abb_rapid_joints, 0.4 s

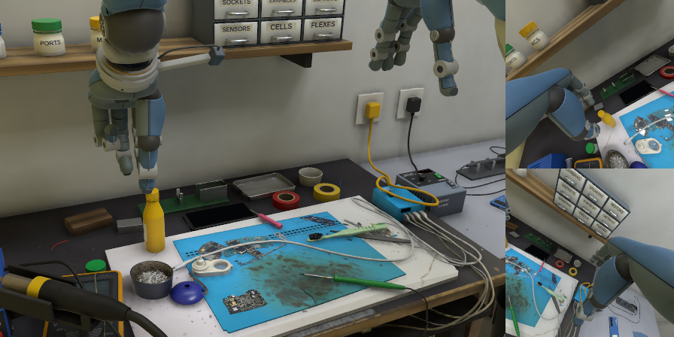R joints 149 8 36 123 82 36 -73, 597 -67 353, 0 0 -100, 100 0 0, 154, tips 26 -17 196, 37 167 199, 7 168 200, -22 168 194. L joints 133 17 -5 106 -15 11 -2, 720 409 184, -1 0 -100, -100 0 1, 58, tips 27 -29 198, 41 -113 199, 11 -114 200, -18 -64 107. Torso joints 324. Camera -136 594 584, 82 -39 -42, -42 -91 3
T_ROB_R: MoveAbsJ [149.2,8.5,35.7,122.9,81.9,36.3,-72.5], vmax, fine, tool0;
T_ROB_R: g_MoveTo 153.6;
T_ROB_R: Set_thumb [26.3,-17.3,196.4];
T_ROB_R: Set_index [37.1,167.0,198.5];
T_ROB_R: Set_middle [7.0,167.8,199.6];
T_ROB_R: Set_ring [-22.1,168.4,193.7];
T_ROB_L: MoveAbsJ [132.9,17.4,-4.6,105.6,-15.5,10.5,-2.5], vmax, fine, tool0;
T_ROB_L: g_MoveTo 58.1;
T_ROB_L: Set_thumb [26.6,-29.5,198.1];
T_ROB_L: Set_index [41.3,-113.2,199.5];
T_ROB_L: Set_middle [10.7,-113.8,199.6];
T_ROB_L: Set_ring [-18.2,-64.3,106.9];
Set_torso [324.4];

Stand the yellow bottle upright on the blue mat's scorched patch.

T_ROB_R: MoveAbsJ [149.2,8.5,35.7,122.9,82.0,36.3,-72.6], vmax, fine, tool0;
T_ROB_L: MoveAbsJ [130.6,15.2,-3.9,105.4,-14.0,12.5,-1.6], vmax, fine, tool0;
T_ROB_L: g_MoveTo 47.5;
T_ROB_L: Set_thumb [26.8,-39.1,197.8];
T_ROB_L: Set_index [41.3,-111.0,199.5];
T_ROB_L: Set_middle [10.7,-110.1,199.3];
T_ROB_L: Set_ring [-18.2,-64.3,105.9];
